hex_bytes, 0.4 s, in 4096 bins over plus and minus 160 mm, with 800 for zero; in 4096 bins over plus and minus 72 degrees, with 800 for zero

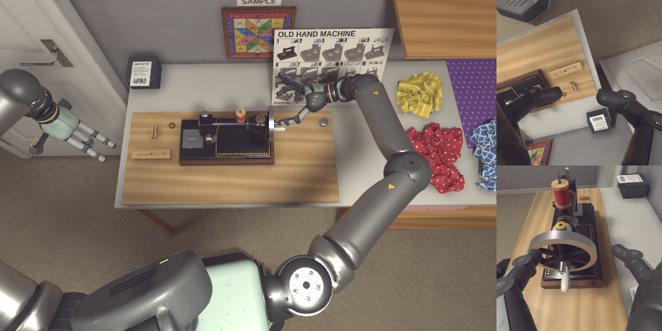R 103 956 553, -90 44 -2, -4 -2 100, 86, tips 0 -56 145, 23 102 129, 0 48 147, -23 102 129. L -475 832 378, 0 100 -1, -91 0 40, 38, tips 0 29 129, 23 -102 129, 0 -27 131, -23 -103 129. Base. Camera 1199, -1 94 34, 100 1 0

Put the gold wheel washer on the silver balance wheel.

9887CD8C682E63F81D8C980087E7D080080080080074A747800800800800800800800800800B3A800800800800800800800800800800800800800800800
